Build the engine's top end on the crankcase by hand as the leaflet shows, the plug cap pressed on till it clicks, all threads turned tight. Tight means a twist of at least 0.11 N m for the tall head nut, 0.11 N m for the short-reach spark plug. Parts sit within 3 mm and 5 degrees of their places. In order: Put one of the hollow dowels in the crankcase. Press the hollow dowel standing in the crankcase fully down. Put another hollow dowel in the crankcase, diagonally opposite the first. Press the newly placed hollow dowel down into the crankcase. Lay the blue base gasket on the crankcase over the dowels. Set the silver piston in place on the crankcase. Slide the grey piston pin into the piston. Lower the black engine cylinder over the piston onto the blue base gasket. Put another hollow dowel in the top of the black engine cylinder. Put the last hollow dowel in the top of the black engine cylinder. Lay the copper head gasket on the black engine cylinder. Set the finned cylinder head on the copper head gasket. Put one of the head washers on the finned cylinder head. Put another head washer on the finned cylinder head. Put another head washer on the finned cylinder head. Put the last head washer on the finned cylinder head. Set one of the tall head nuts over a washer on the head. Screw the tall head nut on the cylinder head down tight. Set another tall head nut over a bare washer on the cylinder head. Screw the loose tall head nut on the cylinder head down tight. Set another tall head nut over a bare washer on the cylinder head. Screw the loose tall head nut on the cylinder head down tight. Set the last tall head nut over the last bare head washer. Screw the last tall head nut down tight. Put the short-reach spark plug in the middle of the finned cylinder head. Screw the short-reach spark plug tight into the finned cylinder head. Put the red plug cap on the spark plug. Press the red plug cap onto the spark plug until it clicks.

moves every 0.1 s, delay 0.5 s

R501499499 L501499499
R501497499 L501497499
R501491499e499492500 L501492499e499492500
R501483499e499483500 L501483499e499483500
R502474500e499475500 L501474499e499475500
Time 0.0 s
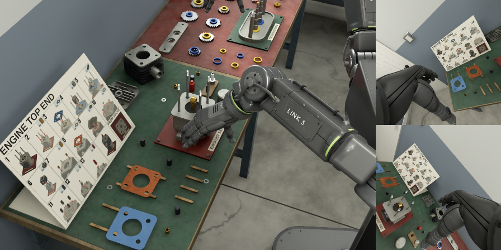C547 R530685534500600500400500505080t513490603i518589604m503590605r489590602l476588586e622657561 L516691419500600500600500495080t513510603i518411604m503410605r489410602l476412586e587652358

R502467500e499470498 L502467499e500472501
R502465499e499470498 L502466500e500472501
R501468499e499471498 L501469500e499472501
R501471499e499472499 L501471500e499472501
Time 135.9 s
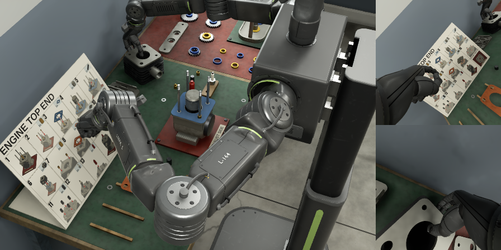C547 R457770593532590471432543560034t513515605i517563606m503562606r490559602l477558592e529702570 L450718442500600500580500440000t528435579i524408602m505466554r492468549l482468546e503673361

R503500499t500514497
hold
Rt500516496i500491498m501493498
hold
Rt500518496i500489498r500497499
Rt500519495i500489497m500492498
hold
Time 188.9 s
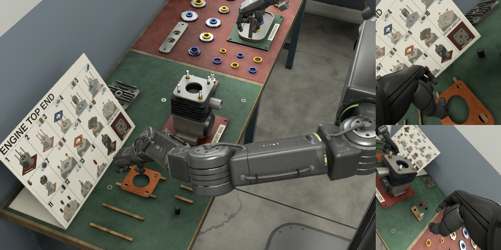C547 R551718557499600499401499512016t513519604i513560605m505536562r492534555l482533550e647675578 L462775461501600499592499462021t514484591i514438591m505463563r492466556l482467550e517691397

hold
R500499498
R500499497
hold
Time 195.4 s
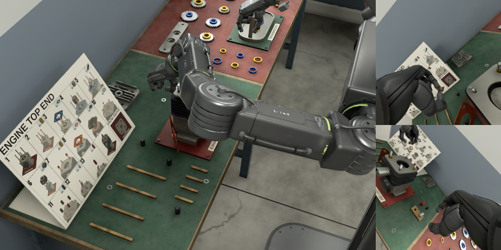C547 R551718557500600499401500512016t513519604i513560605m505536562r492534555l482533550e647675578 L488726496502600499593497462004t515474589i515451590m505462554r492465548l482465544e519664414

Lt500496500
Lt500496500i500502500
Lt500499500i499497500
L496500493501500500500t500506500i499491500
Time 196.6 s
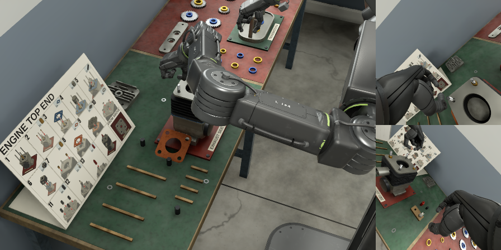C547 R551718557500600499401500512016t513519604i513560605m505536562r492534555l482533550e646675578 L494725504503600501592497462012t514478591i514443592m505463562r492466556l482467550e520664420

L494565488512499496500e501546488
L495564489511500497500e503545493
L496561490510500497500
L498550494508500498500
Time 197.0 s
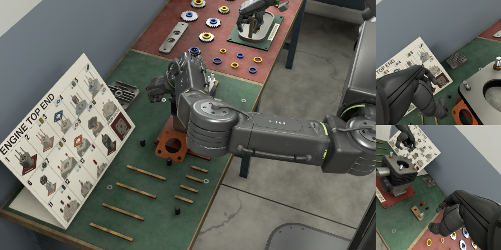C547 R551718557500600499401500512016t513519604i513560605m505536562r492534555l482533550e647676578 L486738495508599515592498461020t514484591i514438592m505463562r492466556l482467550e517673407

L500538498
L501523500503500500500
L501512501
L501504500
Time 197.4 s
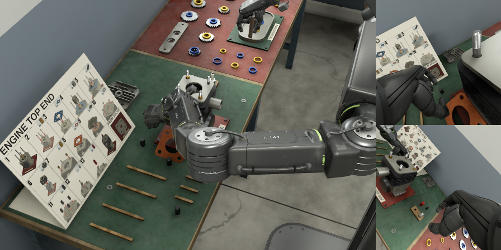C547 R551718557500600499401500512016t513519604i513560605m505536562r492534555l482533550e647675578 L484759492512595528593499462021t514484591i514438592m505463562r492466556l482467550e517688402

hold
hold
hold
hold
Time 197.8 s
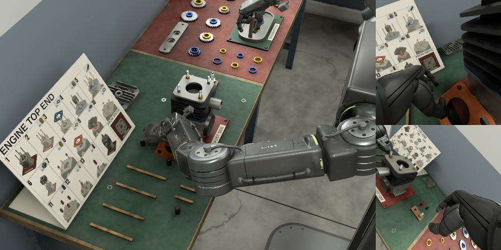C547 R551718557500600499401500512016t513519604i513560605m505536562r492534555l482533550e647675578 L483773491514593534592500462021t514484591i514438592m505463562r492466556l482467550e518698402

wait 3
L502507502
L503514505500499500500
L504517506
L504516506
L503514505
L503512504
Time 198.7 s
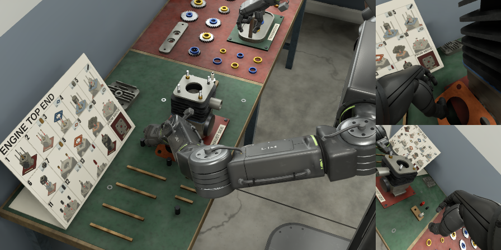C547 R551718557500600499401500512016t513519604i513560605m505536562r492534555l482533550e647675578 L484774491514593534592500462021t514484591i514438592m505463562r492466556l482467550e519699402

hold
hold
hold
hold
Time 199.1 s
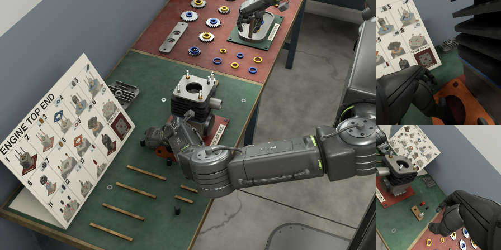C547 R551718557500600499401500512016t513519604i513560605m505536562r492534555l482533550e647675578 L484779493514593534593500463021t514484591i514438592m505463562r492466556l482467550e520703405

Lt500497500i500503500
Lt501495500i501505500
Li501505500
Li501505500
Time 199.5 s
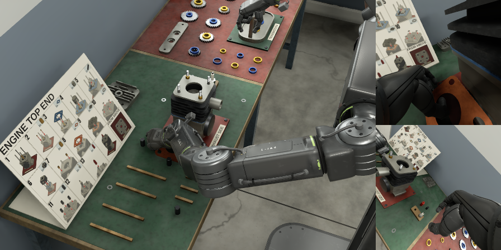C547 R551718557500600499401500512016t513519604i513560605m505536562r492534555l482533550e647675578 L485782494514593534593500463021t514484591i514438592m505463562r492466556l482467550e521706407

Lt500498500i500505500
Lt500498500i500505500
Lt500497500i499500500
Lt500497500i500499500
Lt500500499i500502499
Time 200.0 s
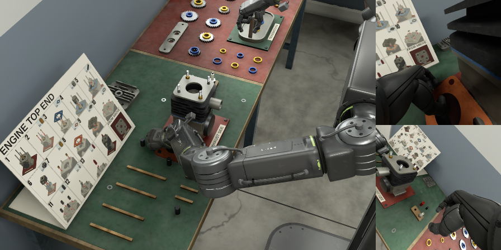C547 R551718557500600499401500512016t513519604i513560605m505536562r492534555l482533550e647675578 L485782494514593534593500463014t514480591i514442592m505463562r492466556l482467550e521706407

L500500499t500498498i501506498m500500499r500500499l501500498
Lm500500498r500500498
Lt500496498i501506498m500500497r500500497l501500498
Lt500495498m500500497l500500498
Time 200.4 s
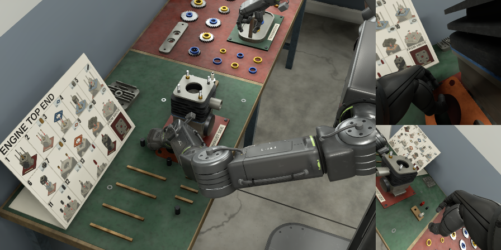C547 R551718557500600499401500512016t513519604i513560605m505536562r492534555l482533550e647675578 L485782494514593534593500463010t514477591i515446592m505463562r492466556l482467550e521706407

Lt500494498i501507497m500500497r500500498l500500498
Li501508497m500500497r500500498l500500498
hold
Lm500500498r500500498l501499498
hold
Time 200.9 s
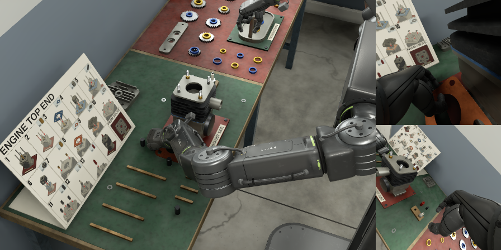C547 R551718557500600499401500512016t513519604i513560605m505536562r492534555l482533550e647675578 L485782494514593534593500463009t514477590i515447592m505463560r492467554l482467549e521706407

L501499498501500500500
L500498498502500499500t500497498i501506497r500499499l500499499
hold
L500498498503500499500m500500501r500499500l500500501
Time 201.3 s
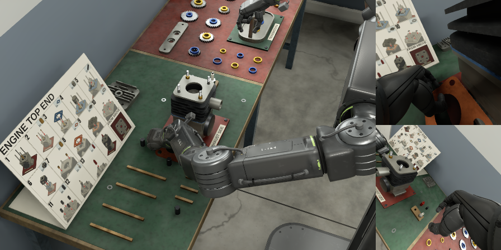C547 R551718557500600499401500512016t513519604i513560605m505536562r492534555l482533550e647675578 L485782494514593534593500463009t514476591i515447592m505463556r492467551l482467546e521706407

L500497497503500499500
L500497497503500499500e499497498
L500498497503500499500
L500498498503500499500
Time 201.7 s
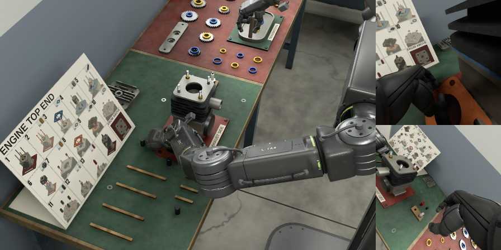C547 R551718557500600499401500512016t513519604i513560605m505536562r492534555l482533550e647675578 L485782494514593535593500463009t514477591i515447592m505463555r492466550l483466545e521706406

L500498498503500499500
L500497498503500499500
L500497498503500499500
L501496498504500498500
